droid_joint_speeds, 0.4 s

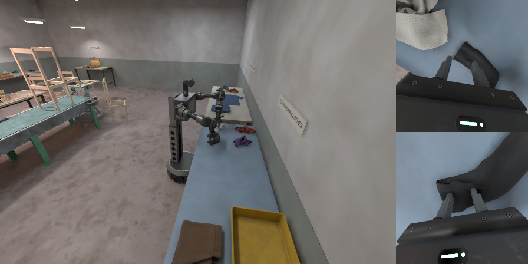R joints 87 23 -114 108 -64 -12 32, 460 -159 22, 3 4 -100, 63 78 5, 42. L joints 99 11 -112 105 -68 3 46, 474 86 110, 0 0 -100, 68 -73 0, 46. Torso joints 748. Base. Camera 811 -1887 1180, -26 82 -50, 95 31 2

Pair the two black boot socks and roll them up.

[0.05, 0.02, 0.03, 0.08, -0.05, 0.03, 0.05, 0.62, 0.00, 0.00, 0.00, 0.01, 0.00, 0.00, 0.01, 0.58, 0.000, 0.000, 0.000, 0.000]
